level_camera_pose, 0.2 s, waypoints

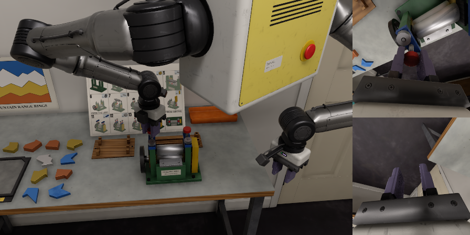R 311 641 632, 0 100 -1, -63 1 78, 32. L -90 626 821, 0 100 0, 82 0 -57, 26. Base. Camera 830, 0 57 82, 100 1 0
R578660408500600499437501578032 L478657455500600500582500443026 B500500500

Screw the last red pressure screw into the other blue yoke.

L478657456500600500552500415001
